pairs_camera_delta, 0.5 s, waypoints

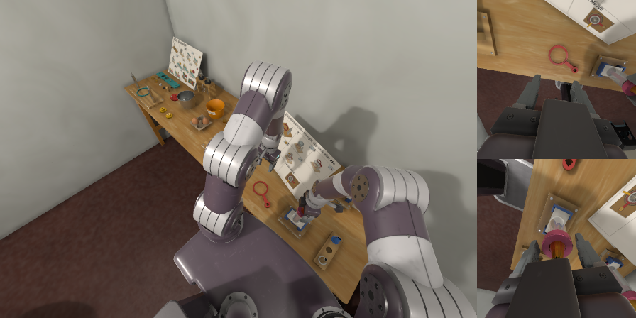R 288 230 770, 0 57 82, 19 -81 56, 72. L 123 24 808, 0 56 83, 70 59 -40, 62. Base. Camera 1733, 0 -56 -83

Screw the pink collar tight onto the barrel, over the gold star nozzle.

R: position x=+0 y=-1 z=+0 rotation rx=+0.0 ry=-1.9 rz=-2.7 grip=-27 | L: position x=+0 y=+0 z=+0 | base forward=+0 left=+0 turn_left=+0.0
